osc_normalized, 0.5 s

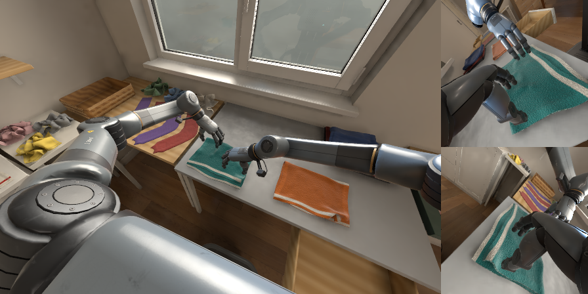R 463 100 817, 0 5 -100, 6 100 5, 70, tips 17 3 124, 27 90 125, 6 90 125, -16 90 121. L 565 263 818, -2 -4 -100, 8 100 -4, 70, tips 17 -3 124, 27 -90 125, 6 -90 125, -16 -90 121. Base. Head 22 50. Camera 122 29 1372, 60 24 -77, 37 -93 0

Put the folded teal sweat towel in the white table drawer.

[0.007, 0.208, -0.002, -0.020, 0.011, -0.039, -0.46, 0.000, 0.000, 0.000, 0.000, 0.000, 0.000, 0.000, 0.000, 0.000, 0.000, 0.000, 0.000, 0.112, -0.237, -0.025, 0.015, -0.005, -0.012, -0.45, 0.000, 0.000, 0.000, 0.000, 0.000, 0.000, 0.000, 0.000, 0.000, 0.000, 0.000, 0.000, 0.000, 0.000, 0.000, 0.000, 0.000]
